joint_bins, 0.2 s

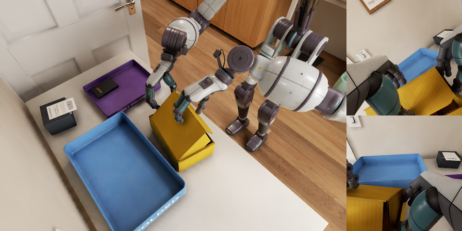R joints 41 25 -26 111 25 -74 63, 719 -74 101, 9 53 -84, 96 -28 -7, 49, tips 22 23 153, 30 93 154, 6 93 155. L joints 72 42 -67 119 18 -73 64, 711 58 161, 29 -4 -96, -94 16 -29, 67, tips 21 -13 153, 30 -101 154, 5 -101 154. Torso joints 509. Base. Camera 1051 423 834, -35 -47 -81, -77 63 -4

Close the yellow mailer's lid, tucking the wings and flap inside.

128 128 128 128 128 128 128 111 128 127 128 128 128 128 128 128 128 127 126 126 122 125 133 128 141 128 128 128 128 128 128 128 128 128 128 128 128 128
